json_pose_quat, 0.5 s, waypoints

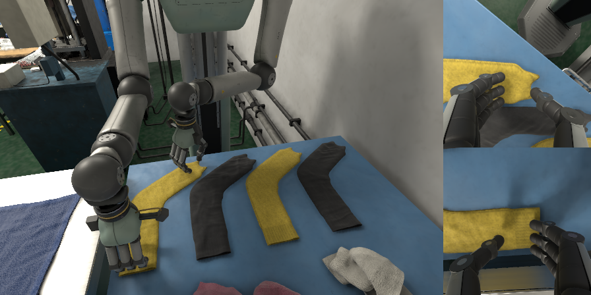R 594 -280 875, 0 0 -100, 100 -2 0, 40, tips 0 -30 144, 23 28 146, 0 28 146, -23 28 146. L 326 -119 877, 0 1 -100, -52 85 1, 40, tips 0 30 145, 23 -28 146, 0 -28 146, -23 -28 146. Base. Camera 898 -130 1378, -77 15 -62, 21 98 -2
{"right": {"position": [0.594, -0.280, 0.875], "rotation": [0.000, 0.714, 0.701, -0.001], "gripper": 0.040, "thumb": [0.000, -0.030, 0.144], "index": [0.023, 0.028, 0.146], "middle": [0.000, 0.028, 0.146], "ring": [-0.023, 0.028, 0.146]}, "left": {"position": [0.326, -0.119, 0.877], "rotation": [0.000, -0.271, 0.963, 0.004], "gripper": 0.040, "thumb": [0.000, 0.030, 0.145], "index": [0.023, -0.028, 0.146], "middle": [0.000, -0.028, 0.146], "ring": [-0.023, -0.028, 0.146]}, "base": [0.000, 0.000, 0.000]}

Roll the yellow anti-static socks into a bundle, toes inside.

{"right": {"position": [0.592, -0.280, 0.862], "rotation": [0.004, 0.714, 0.701, 0.002], "index": [0.023, 0.028, 0.147], "middle": [0.000, 0.028, 0.147], "ring": [-0.023, 0.028, 0.147]}, "left": {"position": [0.328, -0.121, 0.864], "rotation": [0.001, -0.271, 0.963, -0.004], "thumb": [0.000, 0.030, 0.144], "index": [0.023, -0.028, 0.147], "middle": [0.000, -0.028, 0.147], "ring": [-0.023, -0.028, 0.147]}, "base": [0.000, -0.001, -0.001]}
